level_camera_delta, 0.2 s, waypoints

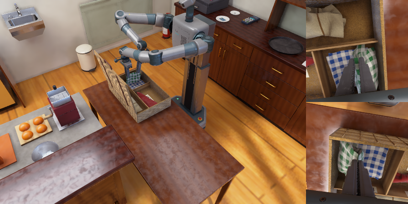R -154 1277 1646, -17 98 -11, 58 1 -82, 3. L -245 1276 1582, 1 100 1, -58 0 82, 11. Base. Camera 1403, -1 71 70, 100 1 0

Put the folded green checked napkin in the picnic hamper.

R503505496500500500497 L504505496500500500494 B500500500
